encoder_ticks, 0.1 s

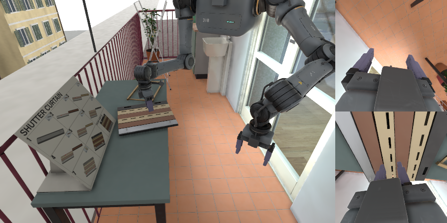R joints 4 -9 8 98 -22 -106 47, 434 -201 70, -7 8 -99, -53 -85 -3, 35. L joints 40 47 -48 78 -84 -31 107, 477 374 79, 0 0 -100, 0 -100 0, 94. Torso joints 550. Base. Camera 1091 464 639, -65 -53 -54, -62 79 -3
2089,1941,2138,3163,1796,845,2578,35,2502,2588,1506,2936,1097,1695,3260,94,550,0,0,2048

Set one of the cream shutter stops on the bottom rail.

2126,1931,2215,3133,1830,835,2574,35,2570,2599,1398,3001,1096,1741,3361,94,549,0,0,2048
